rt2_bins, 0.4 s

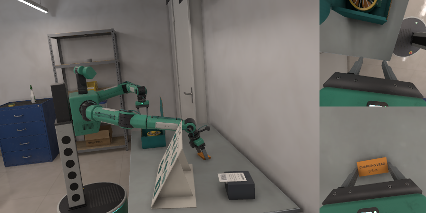R 671 -762 17, 35 -1 -94, -3 -100 0, 87. L 502 -53 143, -1 1 -100, -97 26 1, 58. Base. Camera 4 -2090 647, 30 93 -21, 94 -32 -9

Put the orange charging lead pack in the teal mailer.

0 128 128 143 128 128 128 75 128 128 128 128 128 128 122 128 128 128
